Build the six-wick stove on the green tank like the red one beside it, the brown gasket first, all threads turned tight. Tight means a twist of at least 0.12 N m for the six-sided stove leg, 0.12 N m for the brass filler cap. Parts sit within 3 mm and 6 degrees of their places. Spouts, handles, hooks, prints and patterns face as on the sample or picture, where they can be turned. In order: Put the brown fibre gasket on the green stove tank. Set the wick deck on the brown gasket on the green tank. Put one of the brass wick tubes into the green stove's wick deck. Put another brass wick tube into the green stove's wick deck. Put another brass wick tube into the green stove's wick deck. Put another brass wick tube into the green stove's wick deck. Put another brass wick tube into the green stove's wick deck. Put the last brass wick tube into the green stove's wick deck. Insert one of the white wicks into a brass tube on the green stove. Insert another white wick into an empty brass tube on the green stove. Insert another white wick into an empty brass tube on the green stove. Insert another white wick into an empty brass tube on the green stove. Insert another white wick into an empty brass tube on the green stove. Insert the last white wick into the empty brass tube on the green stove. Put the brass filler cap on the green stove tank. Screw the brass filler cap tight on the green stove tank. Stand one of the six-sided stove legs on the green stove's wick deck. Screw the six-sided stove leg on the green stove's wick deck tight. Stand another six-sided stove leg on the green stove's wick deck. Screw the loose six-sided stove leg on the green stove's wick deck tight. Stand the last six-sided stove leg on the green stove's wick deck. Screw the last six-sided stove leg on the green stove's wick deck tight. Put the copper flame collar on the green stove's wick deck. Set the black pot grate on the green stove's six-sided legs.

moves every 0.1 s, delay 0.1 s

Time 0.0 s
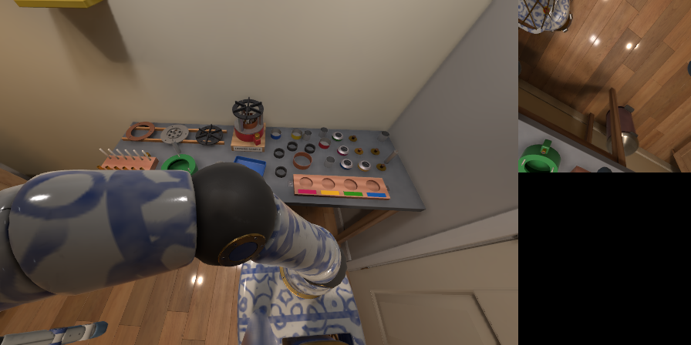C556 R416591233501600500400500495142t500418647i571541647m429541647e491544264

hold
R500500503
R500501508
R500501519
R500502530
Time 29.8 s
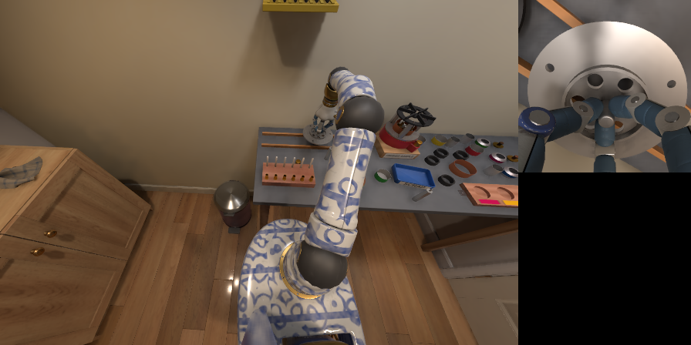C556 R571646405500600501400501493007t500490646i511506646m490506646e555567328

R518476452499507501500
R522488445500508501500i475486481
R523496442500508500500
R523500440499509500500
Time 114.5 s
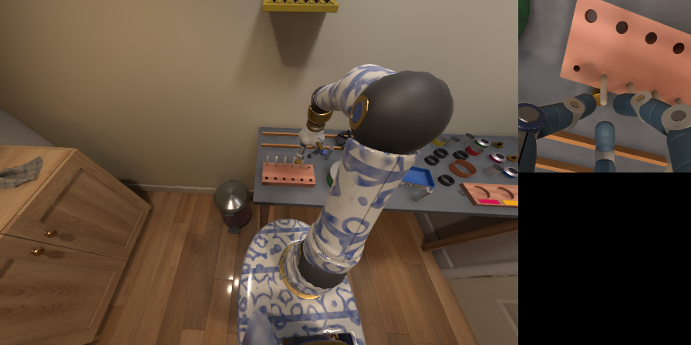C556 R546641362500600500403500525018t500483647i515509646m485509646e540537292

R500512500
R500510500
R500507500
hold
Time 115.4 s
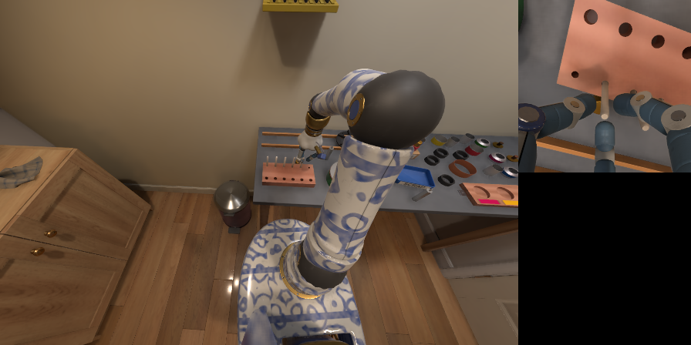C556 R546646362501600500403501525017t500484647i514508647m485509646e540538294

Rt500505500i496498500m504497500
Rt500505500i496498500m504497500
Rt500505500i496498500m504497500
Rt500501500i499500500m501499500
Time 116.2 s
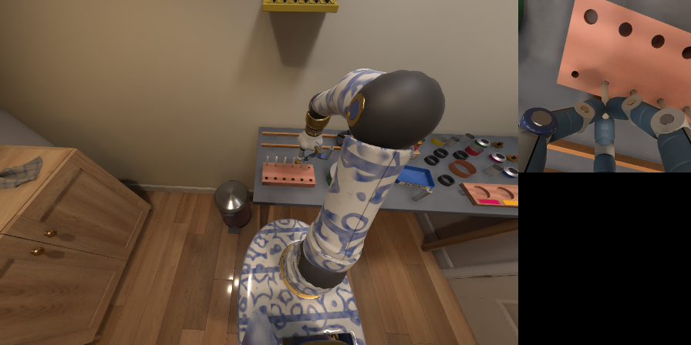C556 R546646362501600500403501525003t500492646i508505646m491505646e540538294

hold
hold
R500495500
R500489499
R501480499
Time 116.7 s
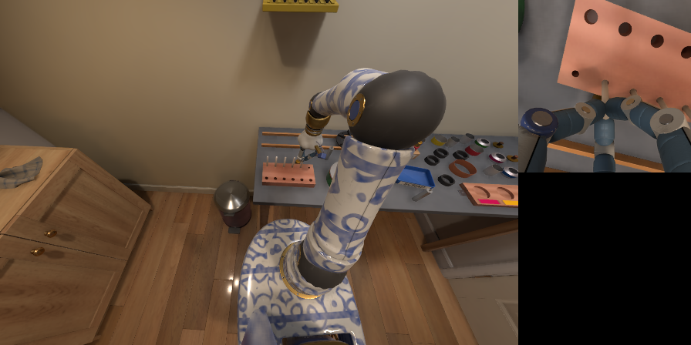C556 R546645362501600500403501525002t500493646i508504646m491505646e540538294

R503473499
R513471495500501500500
R525472491500502500500
R540477485500503500500
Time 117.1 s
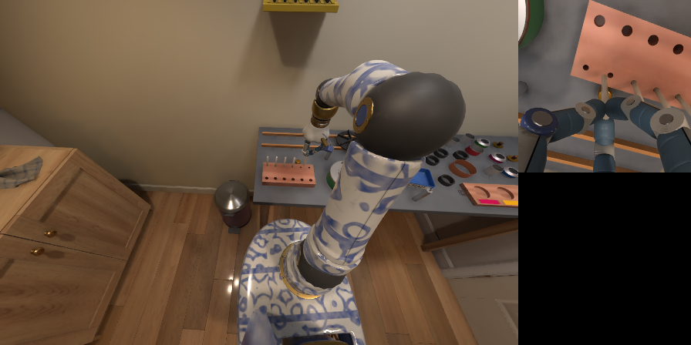C556 R550634361501600500403501526002t500493646i508504646m491505646e540536288

R551480482500503500500
R557483480500503500500
R559486479499504500500
R558489479499504500500
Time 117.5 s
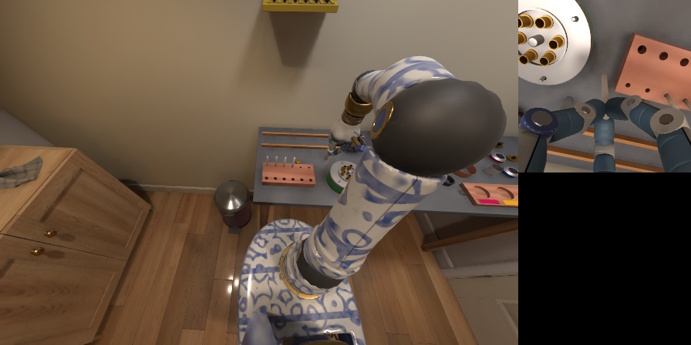C556 R571626354500600501405500530002t500493646i508504646m491505646e542534282

R555492480500504499500
R546496483500503499500
R537500486
R523505492499501499500
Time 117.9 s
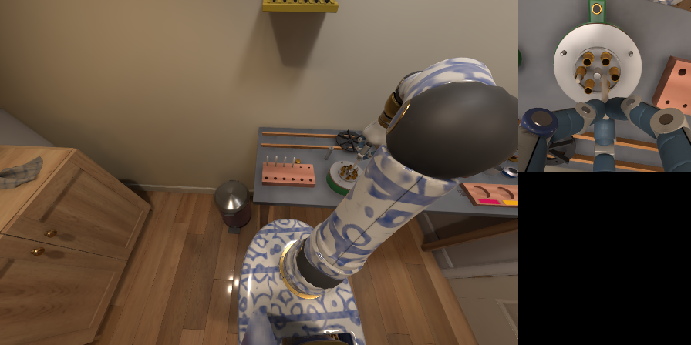C556 R592623346500600501406500535002t500493646i508504646m491505646e547535282

R512507496
R504505499
R501502499
hold
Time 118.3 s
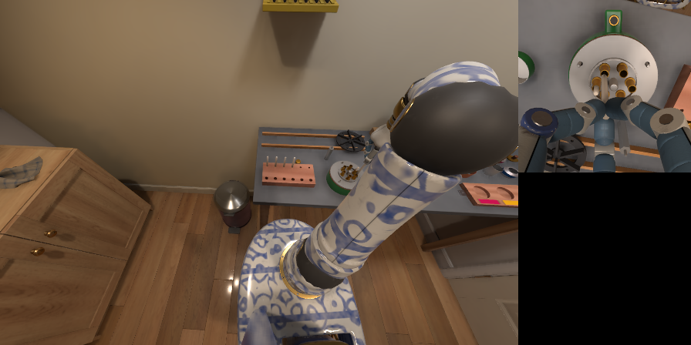C556 R597625344500600500407501536002t500493646i508504646m491505646e549535283

R500500500
hold
R501502501500500501500
R501504501499500503500
R501505500
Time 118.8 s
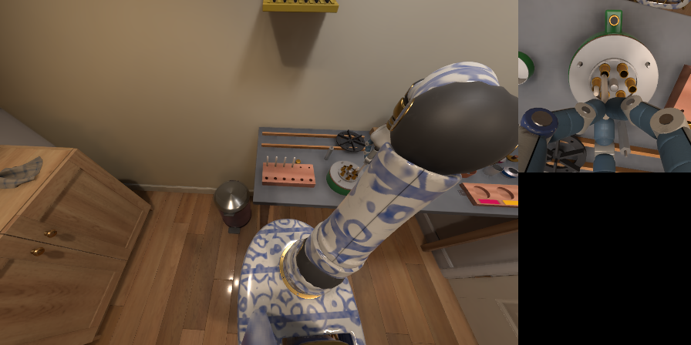C556 R597626344500600500407500536002t500493646i508504646m491505646e549536283

R500505500t500512493i482491487m518492488
R500505500
R500506500
R500507500
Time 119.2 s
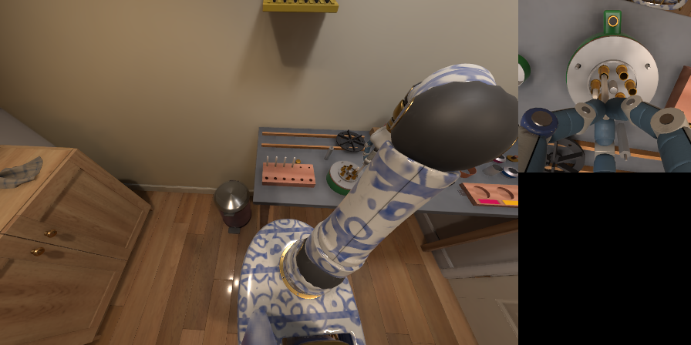C556 R598628344498600499407499536001t500493645i508504646m491505645e551536285

R500507500
R500508501
R500500500
R500498500
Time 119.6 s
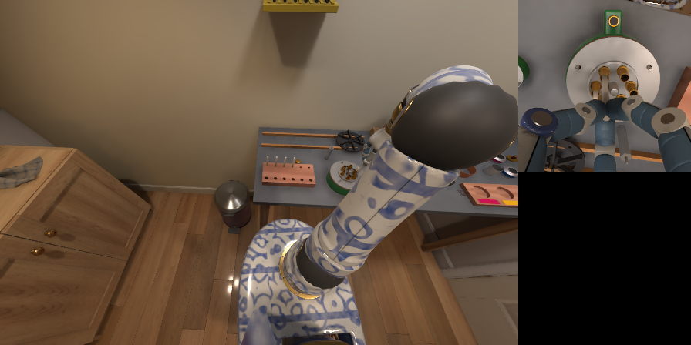C556 R598629344498600499407499536001t500493645i508504645m492505645e551536285

hold
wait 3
Rt500509495i486493492m514493492
Rt500503499i495498498m505498498
Rt500499500i501500500m499500500
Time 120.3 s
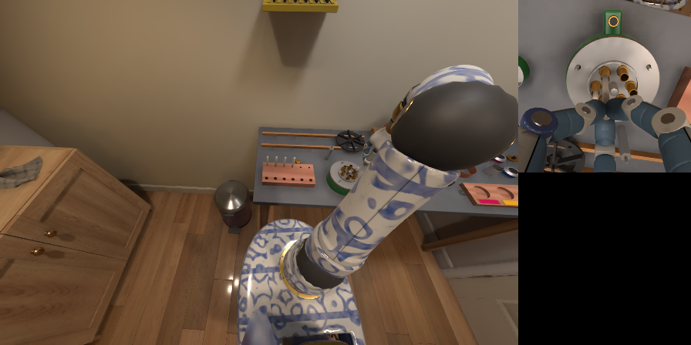C556 R598629344498600499407499536002t500493645i508505645m491505645e551536285

Rt500499500i501500500m499501500
Rt500498499i501501499m499501499
Ri501501499m499501499
hold
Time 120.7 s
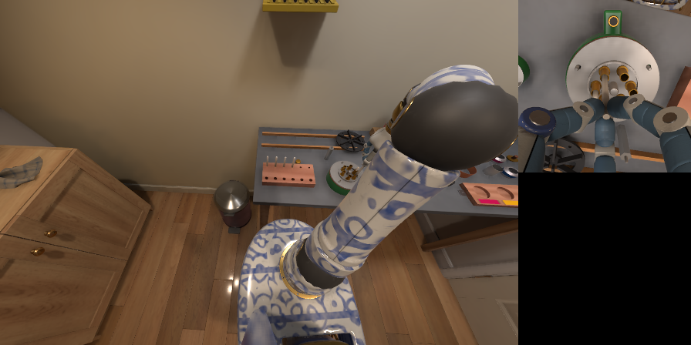C556 R598629344498600499407499536006t500491646i510505646m490506646e551536285

hold
Rt500498500
R499497500t500497501i501500501m500500501
R499495500t500497501i501501501m499500501
R498492500501500499500t500497501
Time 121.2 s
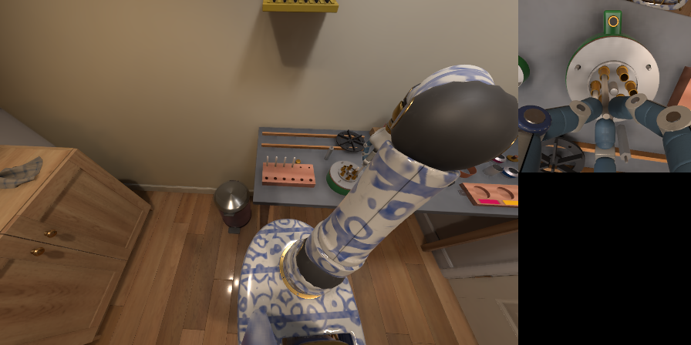C556 R597628344498600499407499536009t500488645i511506645m489507645e551536285

R498491500501500498500t500498501i501501501m499500501
R499493500
R500497500
hold
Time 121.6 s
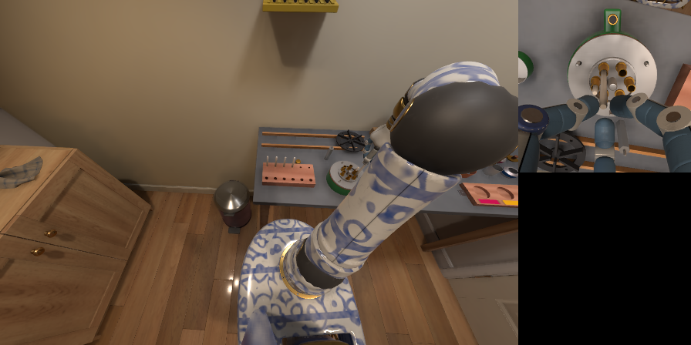C556 R597625344500600500407500536012t500486646i512507647m488507646e549535283

Rt500503500i497498500m502499500
Rt500505500i495497500m504497500
Rt500505500m505497500
Rt500505500i495497500m505497500
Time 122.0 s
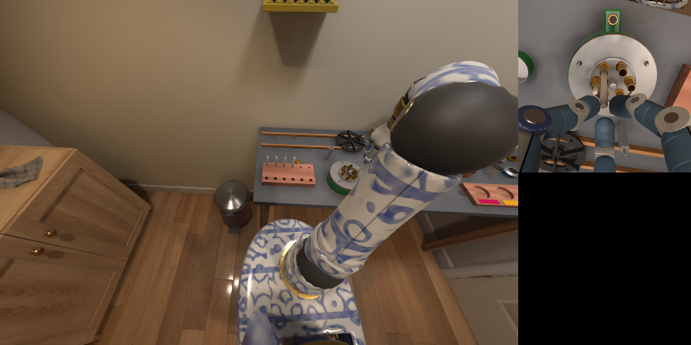C556 R597625344500600500407500536009t500488647i511506647m489507647e549535283

Rt500505500i495497500m505497500
Rt500505500m505497500
Rt500503498i495497497m505497497
Rt500505497i493496496m507496496
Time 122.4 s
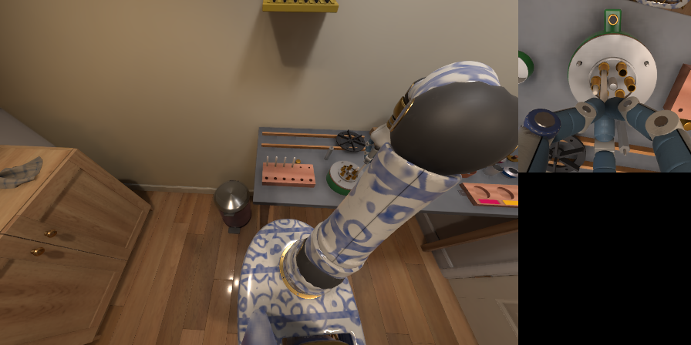C556 R597625344500600500407500536000t500492647i507504648m493504648e549535283

Rt500506497m507496496
R500503500t500506498i493496497
R500506500
R500508500
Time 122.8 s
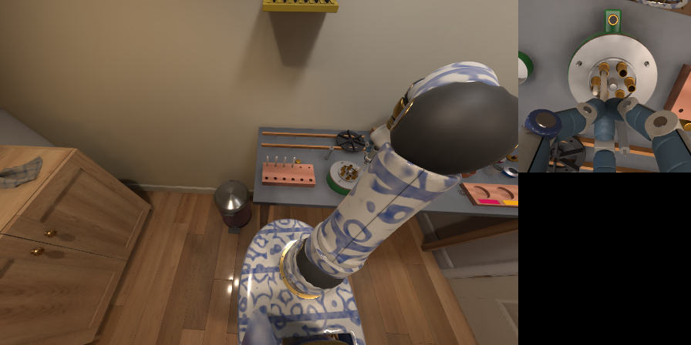C556 R597626344500600500407500536000t500493647i506504648m493504648e549536283

R500508500t500507497i491494495m509494495
R500511500
R500514500
R500514500t500506497i492495495
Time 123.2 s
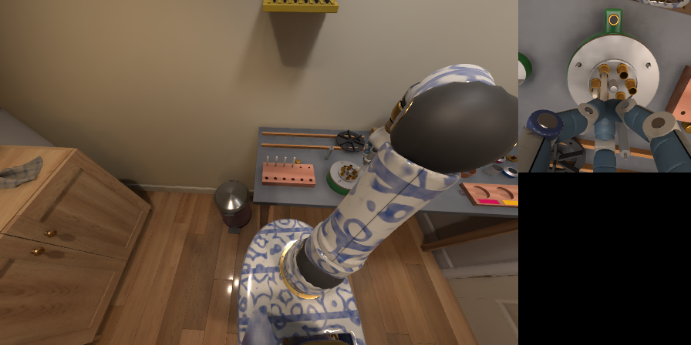C556 R597628344500600500407500536000t500494647i505503647m495503647e550536284

R500514500
R500514501
R500515500
R500515500
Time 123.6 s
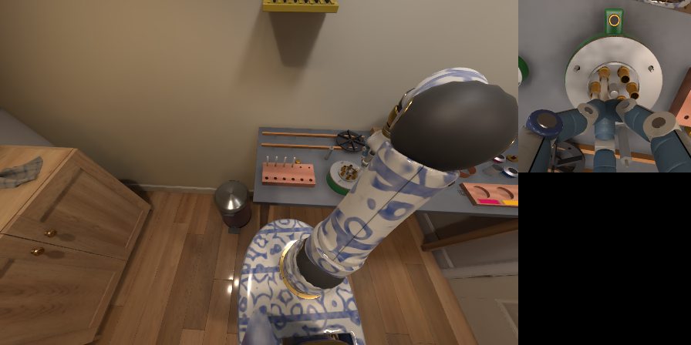C556 R597631344500600500407500536000t500494647i505503647m495503647e551536285

R500515500
R500515500
R500514500
R500514500
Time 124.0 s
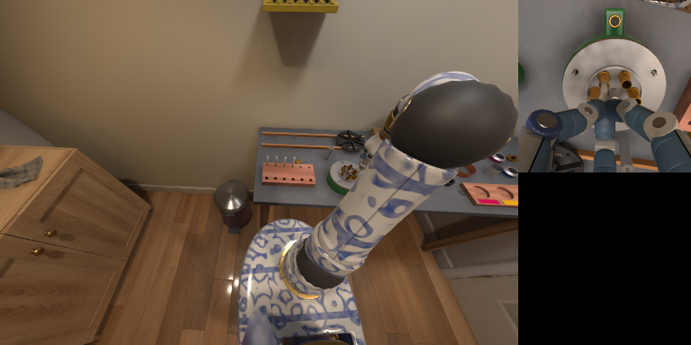C556 R597635344500600500407500536000t500494647i505503647m495503647e551537286

R500515500
R500515500
R500515500
R499514500
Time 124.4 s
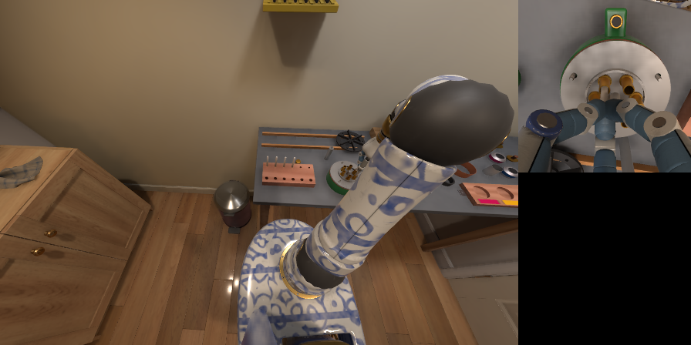C556 R597639344500600500407500536000t500494647i505503647m495503647e552537288

R499514500
R500513501
R500512500
R500511500
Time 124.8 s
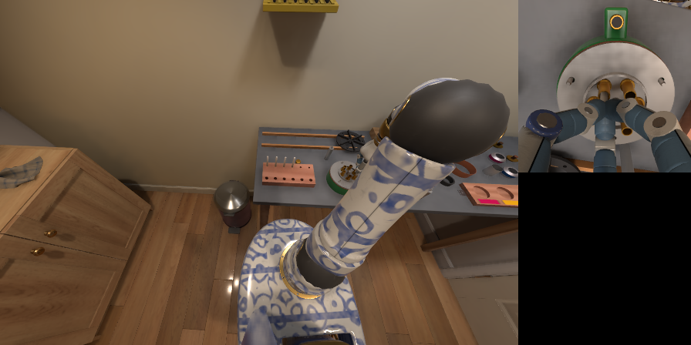C556 R597642344500600500407500536000t500494647i505503647m495503647e553538289

R500511500
R500511500
R500511500
hold
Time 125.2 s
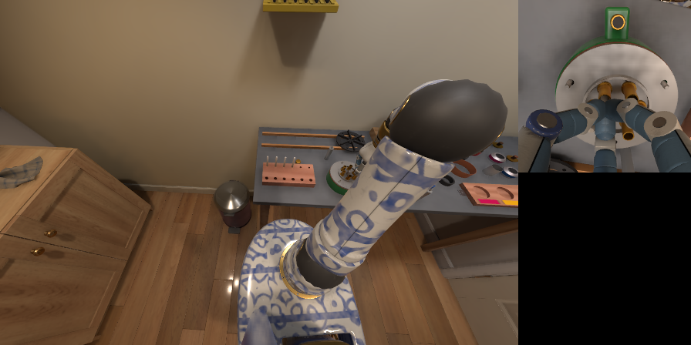C556 R597644344500600500407500536000t500494647i505504647m495504647e554538290

hold
R499506500
R499502500t500504498i494496497m506496497
R500501500t500501499i498499499m502499499
R500500500t500499500i500500499m500501500
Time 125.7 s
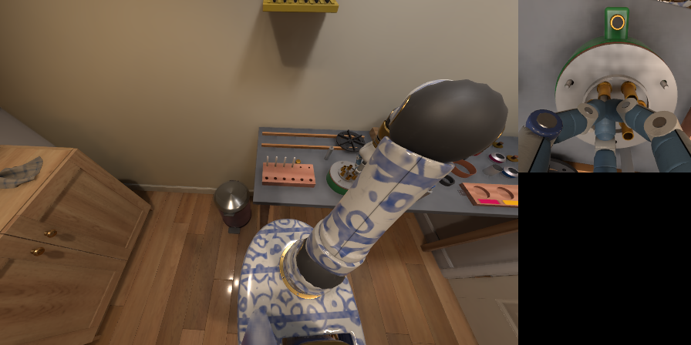C556 R597644344500600500407500536000t500494647i505503647m495504647e553538289

R500497500t500498500i502501500m498501500
R498494500t500497500i503502500m497502500
R493489502t500494500i505503500m495503500
R484486505t500498500i501501499m499500499
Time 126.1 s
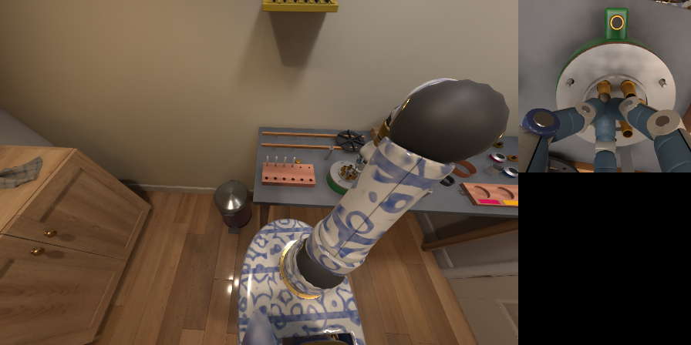C556 R597642344500600500407500536001t500491647i507505647m493505647e553538289

R471487510500499500500t500494500i505503499m495502499
R458490514500498500500t500495500i505503500m494502500
R447494517500497500500t500495500m494503500
R441497518500497500500
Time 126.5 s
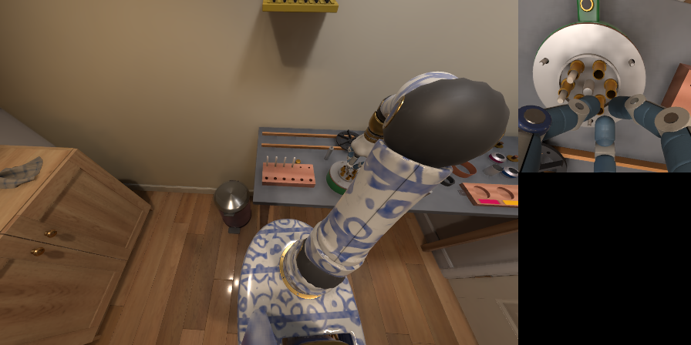C556 R585637348500600500406500534011t500486647i511507646m489507646e548536286

R437498519500497501500
R438498520500497501500
R440500519500497501500
R443502518500497501500
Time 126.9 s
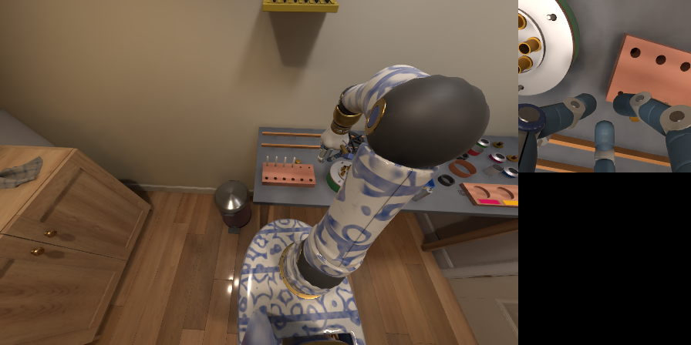C556 R560636356501600500405501530018t500483647i514509647m485509647e541535286

R451505516500497501500
R462508512
R477510508
R489510504
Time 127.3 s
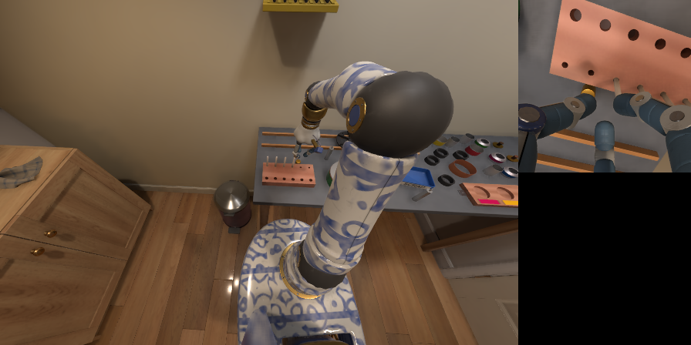C556 R539638362500600499404501527018t500483647i514509647m485509647e538536290

R496506501501499500500
hold
hold
hold
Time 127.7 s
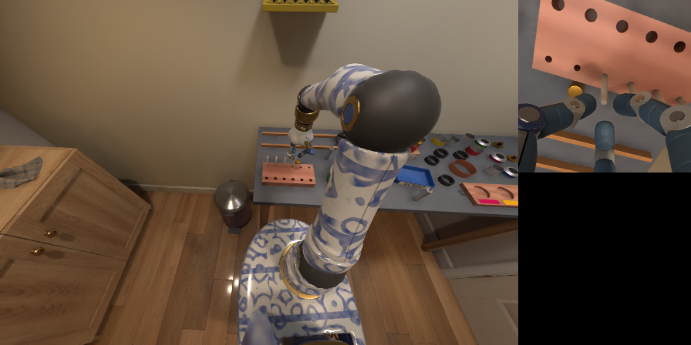C556 R536641363501600500403500526018t500483647i514509647m485509647e537537292

hold
hold
R501502500
R501505500
R501509500
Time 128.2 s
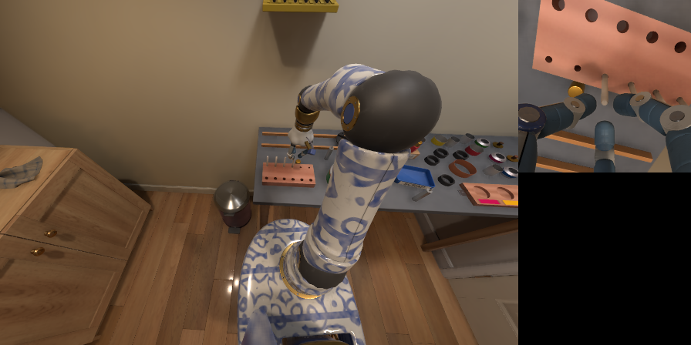C556 R536641363500600500403500526018t500483647i514509647m485509647e537537292

R501512500499500501500
R500511500
R500508500500500500500
hold
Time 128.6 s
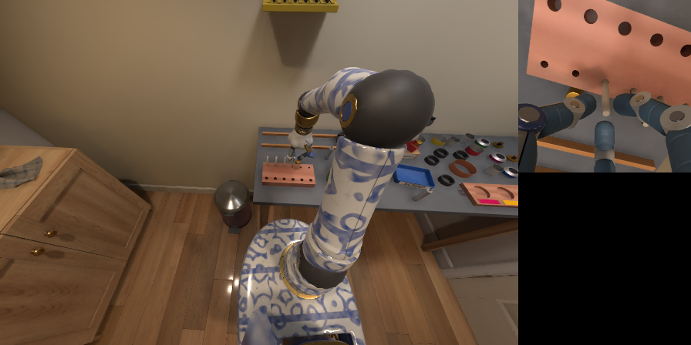C556 R536646363500600499403500526018t500483647i514509647m485509647e538538294

hold
hold
Rt500505500i495497500m505497500
hold
Rt500506500i495496500
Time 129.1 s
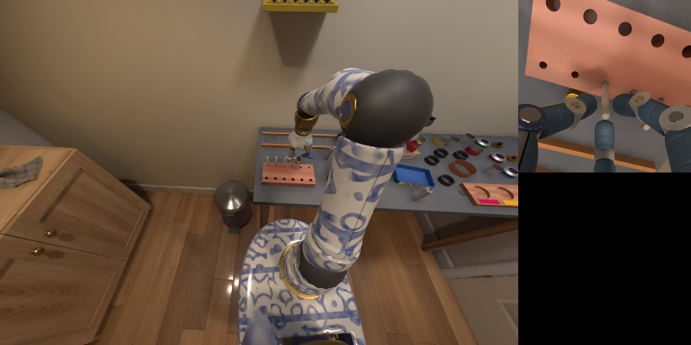C556 R536646363500600500403500526014t500485647i513508647m486508647e538538295

Rt500505500i495496500m505497500
Rt500505500i495497500m505497500
Rt500506500i494497500m505497500
Rt500504498i494497496m505497497
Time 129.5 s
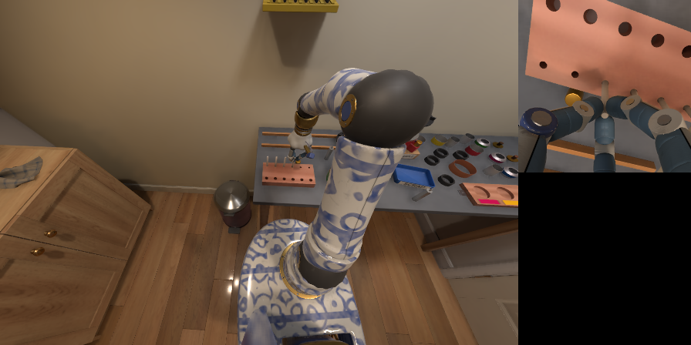C556 R536646363500600500403500526005t500490648i509505648m490506648e538538295

Rt500509494i487492490m512493491
Rt500514490i480488484m519489485
Rt500515491m519489486
Ri481490487
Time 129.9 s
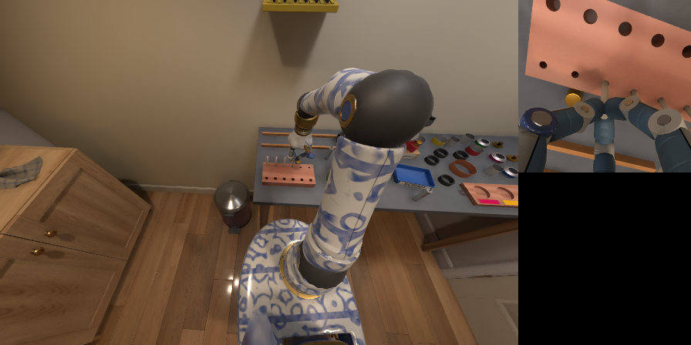C556 R536646363500600500403500526002t500491646i507504646m491505646e538538295

Rt500514492
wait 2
R500495500
R500490500
R500483500
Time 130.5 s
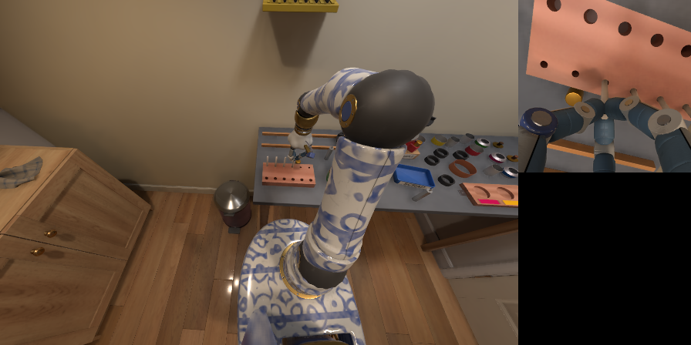C556 R536645363500600500403500526002t500492646i507504646m491505646e538538294

R502478499
R509477498500501500500
R518479498
R532481496500502500500
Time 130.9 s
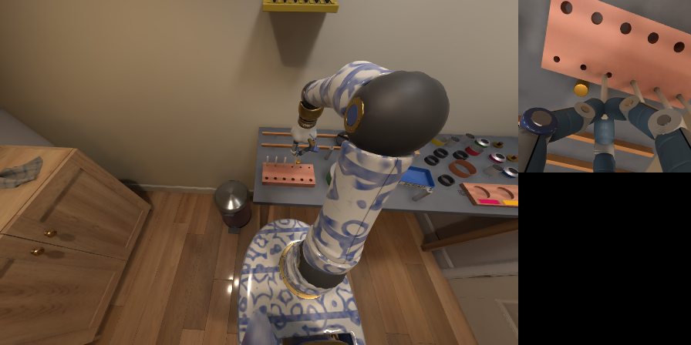C556 R539636363500600500404500527002t500492646i507504646m491505646e538536290

R544482494500502500500
R552484493500503500500
R557486492499503500500
R558487492499503500500
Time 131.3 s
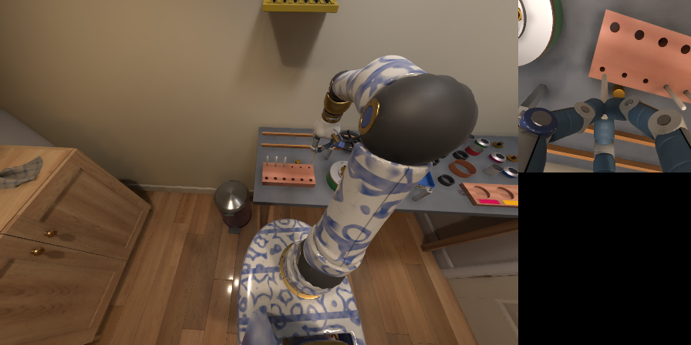C556 R558629360499600500405499530002t500492646i507504646m491505646e541535286

R558487492500503499500
R557488493500503499500
R553491493500503499500
R545497494
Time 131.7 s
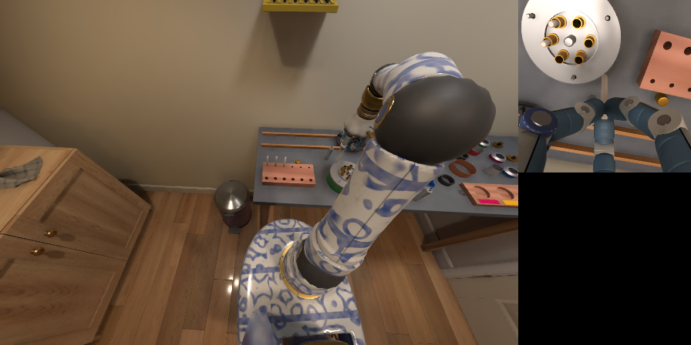C556 R582624357499600500406499534002t500492646i507504646m491505646e546536287

R536501495500502499500
R522505497
R511506499
R503505499
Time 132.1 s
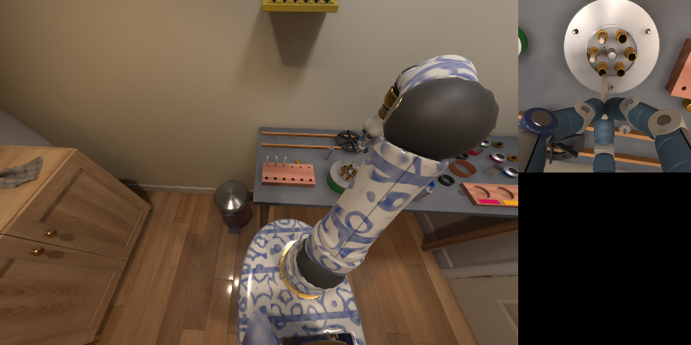C556 R595625355500600500407500536002t500492646i507504646m491505646e551538290

hold
R500500500
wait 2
R499502500
R499504501
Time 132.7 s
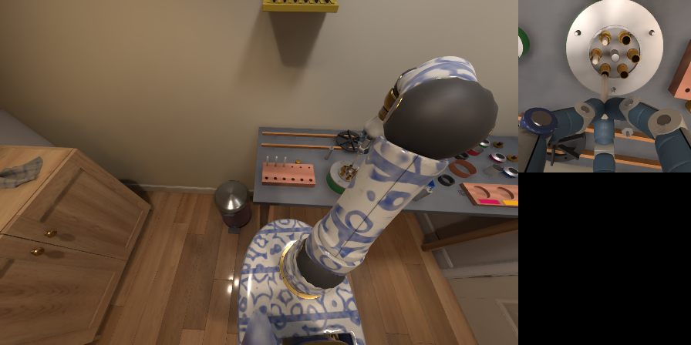C556 R596626355500600500407500536002t500492646i507504646m491505646e552538291

R500505501499500500500
R500505501
R500505500
R500506499
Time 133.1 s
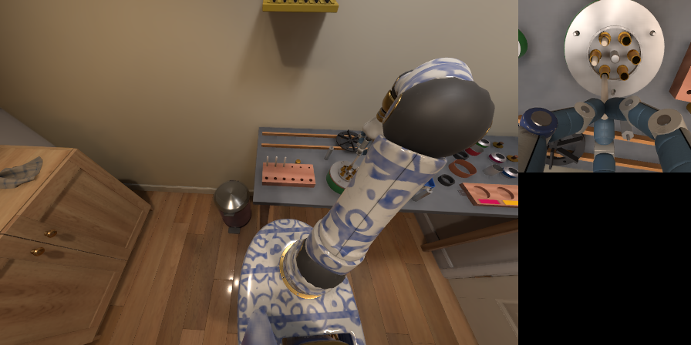C556 R595627356500600499407500536002t500492646i507504646m491505646e552539291

R500507500
R500508500
R500509500
R500499500
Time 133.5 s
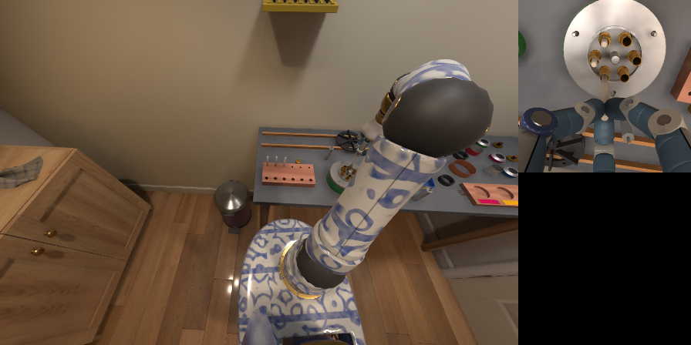C556 R595629356500600499407501536001t500492646i507504646m491505646e552539292

hold
hold
R500500500
hold
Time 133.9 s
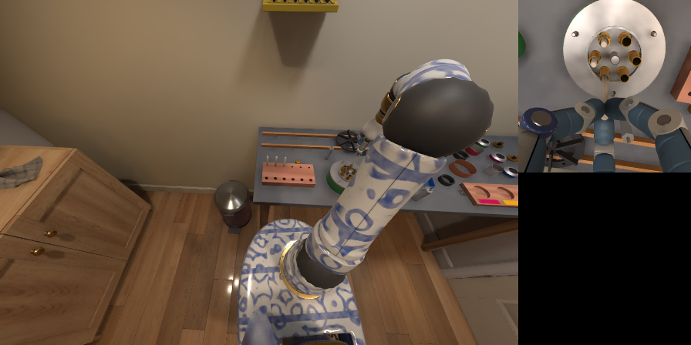C556 R595629356500600499407500536002t500492646i507504646m491505646e552539292

hold
Rt500510495i486494492m514493492
Rt500503499i496498498m504498498
Rt500499500i501500500m499500500
Rt500499500i501500500m499500500
Rt500498499i501501499m499501499
Rt500498499i502501499m498501499
Rt500497499
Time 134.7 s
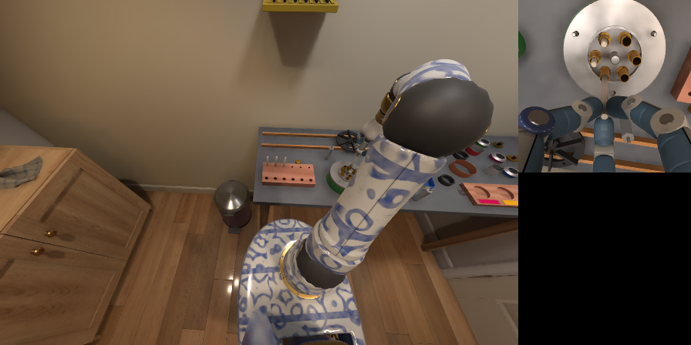C556 R595629356500600499407500536007t500489646i509505647m489506646e552539292

Rt500498500i502501500m498501500
R500499500i502502500m500500501
R500497500t500499501m500500501
R500495500
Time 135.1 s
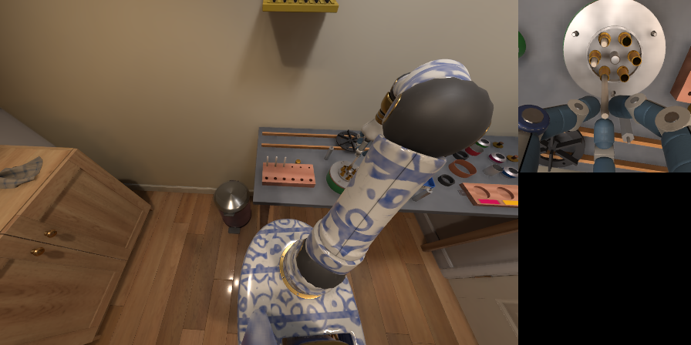C556 R595629356500600499407500536011t500487646i511506646m487507646e552539292

R500492500501500500500m500501500
R500491500
hold
hold
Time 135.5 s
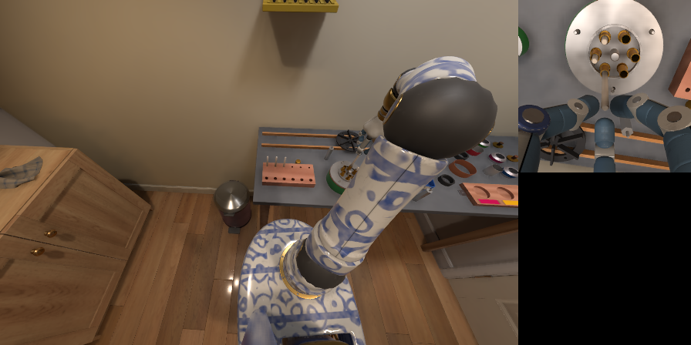C556 R595625356500600500407500536012t500486647i512507646m488507647e552538291

R500500500t500501500
Rt500505500i497498500m504497500
hold
Rt500505500i497498500m504497500
Rt500505500i496498500m505497500
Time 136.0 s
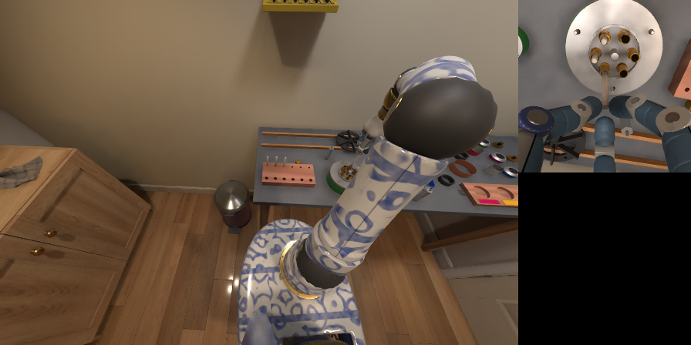C556 R595625356500600500407500536007t500490647i510506646m490506647e552538291

Rt500505500i496498500m505497500
Rm505497500
Ri496497500
Rt500505498i496497498m505497497
